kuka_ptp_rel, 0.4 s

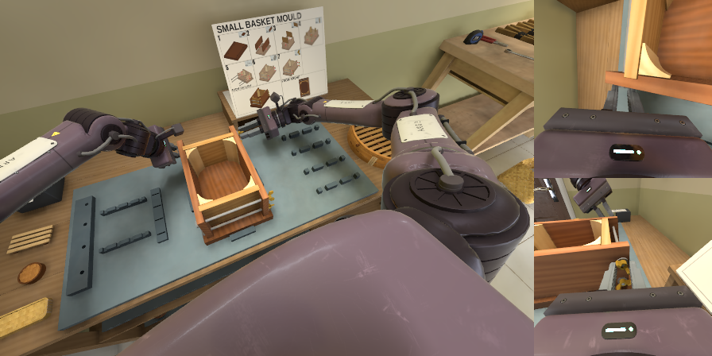R joints 65 60 -95 64 -2 61 -122, 607 -280 128, 33 91 -25, 94 -33 6, 23. L joints 85 15 -96 71 -49 -11 -143, 652 -48 131, 43 -35 -83, -85 16 -50, 16. Torso joints 739. Base. Head -35 56. Camera 115 -43 638, 46 -32 -83, -57 -82 0

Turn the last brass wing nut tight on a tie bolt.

R: PTP_REL {A1 -5.60, A2 -0.75, A3 12.32, A4 -1.26, A5 -15.65, A6 -0.35, A7 35.66}
R: GRIP(22.6)
L: GRIP(0.0)
